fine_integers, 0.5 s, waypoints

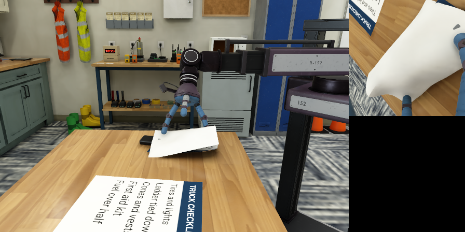R 602 -242 972, 49 41 -77, -59 -49 -64, 142, tips 0 -101 136, 72 40 147, -71 41 147. Camera 1148 289 1260, -65 -69 -31, -73 68 1
60152,-24161,97217,-22515,10503,-3853,14210,0,-10101,13575,7176,3964,14668,-7106,4114,14658

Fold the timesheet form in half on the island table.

60866,-24976,98252,-20792,11727,-2020,14210,0,-10116,13566,7067,4050,14690,-7075,4138,14675
